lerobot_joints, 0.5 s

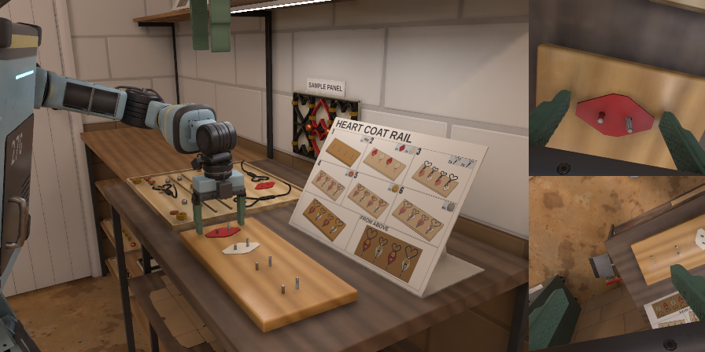R joints 147 57 -101 98 -60 113 -135, 380 -336 458, 0 0 -100, 0 100 0, 110. L joints 83 23 -88 89 73 -85 -13, 468 86 41, 0 1 -100, 98 18 0, 95. Torso joints 502. Base. Camera 269 -900 457, 29 91 -29, 95 -30 -2
{"right_j1.pos": 147.2, "right_j2.pos": 56.6, "right_j3.pos": -100.8, "right_j4.pos": 98.0, "right_j5.pos": -60.3, "right_j6.pos": 113.3, "right_j7.pos": -134.8, "right_grip.pos": 100, "left_j1.pos": 83.2, "left_j2.pos": 22.9, "left_j3.pos": -88.1, "left_j4.pos": 89.1, "left_j5.pos": 73.1, "left_j6.pos": -85.1, "left_j7.pos": -13.1, "left_grip.pos": 86, "t1.pos": 502.2, "forward.pos": 0.0, "left.pos": 0.0, "turn_left.pos": 0.0}

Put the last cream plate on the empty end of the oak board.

{"right_j1.pos": 147.1, "right_j2.pos": 56.7, "right_j3.pos": -100.8, "right_j4.pos": 98.0, "right_j5.pos": -60.3, "right_j6.pos": 113.2, "right_j7.pos": -134.9, "right_grip.pos": 100, "left_j1.pos": 81.9, "left_j2.pos": 41.7, "left_j3.pos": -87.0, "left_j4.pos": 103.9, "left_j5.pos": 73.2, "left_j6.pos": -84.3, "left_j7.pos": -16.3, "left_grip.pos": 86, "t1.pos": 502.6, "forward.pos": 0.0, "left.pos": 0.0, "turn_left.pos": 0.0}
